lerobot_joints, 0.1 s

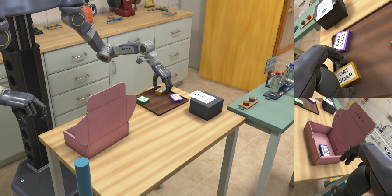R joints 82 45 -56 104 84 -87 -42, 437 -301 164, 18 19 -97, 67 70 26, 57, tips 15 10 124, 24 83 125, 6 82 125, -10 40 66, -21 39 60. L joints 76 40 -65 88 39 -67 -4, 511 406 25, 0 0 -100, -100 -5 0, 55, tips 15 -11 124, 24 -83 126, 6 -81 126, -10 -40 66, -22 -39 60. Torso joints 559. Base. Camera 1305 -756 741, -53 70 -48, 79 61 1
{"right_j1.pos": 82.0, "right_j2.pos": 44.6, "right_j3.pos": -55.9, "right_j4.pos": 103.9, "right_j5.pos": 83.6, "right_j6.pos": -87.1, "right_j7.pos": -42.1, "right_grip.pos": 60, "right_thumb_x.pos": 15.3, "right_thumb_y.pos": 10.4, "right_thumb_z.pos": 124.1, "right_index_x.pos": 23.7, "right_index_y.pos": 82.9, "right_index_z.pos": 125.2, "right_middle_x.pos": 6.1, "right_middle_y.pos": 82.5, "right_middle_z.pos": 124.9, "right_ring_x.pos": -10.0, "right_ring_y.pos": 40.0, "right_ring_z.pos": 66.2, "right_little_x.pos": -21.5, "right_little_y.pos": 39.2, "right_little_z.pos": 60.1, "left_j1.pos": 75.6, "left_j2.pos": 39.9, "left_j3.pos": -65.0, "left_j4.pos": 88.1, "left_j5.pos": 39.3, "left_j6.pos": -67.3, "left_j7.pos": -3.9, "left_grip.pos": 58, "left_thumb_x.pos": 15.5, "left_thumb_y.pos": -11.2, "left_thumb_z.pos": 124.5, "left_index_x.pos": 23.7, "left_index_y.pos": -82.5, "left_index_z.pos": 125.6, "left_middle_x.pos": 6.4, "left_middle_y.pos": -80.5, "left_middle_z.pos": 125.6, "left_ring_x.pos": -9.7, "left_ring_y.pos": -39.9, "left_ring_z.pos": 65.9, "left_little_x.pos": -21.6, "left_little_y.pos": -38.8, "left_little_z.pos": 59.7, "t1.pos": 558.7, "forward.pos": 0.0, "left.pos": 0.0, "turn_left.pos": 0.0}

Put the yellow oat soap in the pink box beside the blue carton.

{"right_j1.pos": 82.0, "right_j2.pos": 44.6, "right_j3.pos": -55.9, "right_j4.pos": 103.9, "right_j5.pos": 83.6, "right_j6.pos": -87.1, "right_j7.pos": -42.1, "right_grip.pos": 59, "right_thumb_x.pos": 15.4, "right_thumb_y.pos": 10.5, "right_thumb_z.pos": 124.1, "right_index_x.pos": 23.8, "right_index_y.pos": 83.6, "right_index_z.pos": 125.2, "right_middle_x.pos": 6.6, "right_middle_y.pos": 82.8, "right_middle_z.pos": 125.0, "right_ring_x.pos": -10.0, "right_ring_y.pos": 40.0, "right_ring_z.pos": 66.5, "right_little_x.pos": -21.2, "right_little_y.pos": 39.2, "right_little_z.pos": 60.3, "left_j1.pos": 75.6, "left_j2.pos": 39.9, "left_j3.pos": -65.0, "left_j4.pos": 88.2, "left_j5.pos": 39.3, "left_j6.pos": -67.3, "left_j7.pos": -3.9, "left_grip.pos": 49, "left_thumb_x.pos": 15.5, "left_thumb_y.pos": -15.2, "left_thumb_z.pos": 124.5, "left_index_x.pos": 23.7, "left_index_y.pos": -77.5, "left_index_z.pos": 125.6, "left_middle_x.pos": 6.4, "left_middle_y.pos": -74.5, "left_middle_z.pos": 125.6, "left_ring_x.pos": -9.8, "left_ring_y.pos": -39.8, "left_ring_z.pos": 65.9, "left_little_x.pos": -20.5, "left_little_y.pos": -38.8, "left_little_z.pos": 59.0, "t1.pos": 558.7, "forward.pos": 0.0, "left.pos": -0.1, "turn_left.pos": 0.0}
